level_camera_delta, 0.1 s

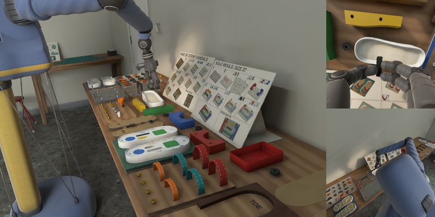R -85 403 1612, 12 99 4, -37 0 93, 6, tips 0 -19 160, 15 10 160, -15 10 160. Base. Camera 474, -3 32 95, 100 9 0

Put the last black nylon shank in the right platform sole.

R501500444499500500494t500512493i500493497m500493496 B500500500
